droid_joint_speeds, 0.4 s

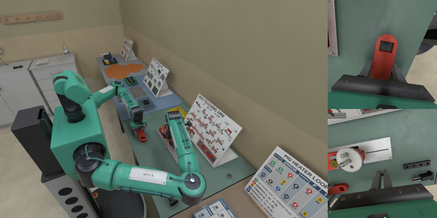R joints 87 39 -82 115 91 -97 -104, 506 -135 936, -1 -1 -100, 0 -100 1, 9. L joints 74 50 -91 135 73 -88 -3, 383 179 816, 0 0 -100, -100 -3 0, 54. Torso joints 557. Base. Camera 183 -775 1713, 32 75 -58, 91 -42 -4

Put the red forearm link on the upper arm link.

[0.09, -0.45, -0.02, -0.37, 0.04, -0.02, 0.09, 1.00, 0.00, 0.00, 0.00, 0.00, 0.00, 0.00, 0.00, 0.60, 0.000, 0.000, 0.000, 0.000]
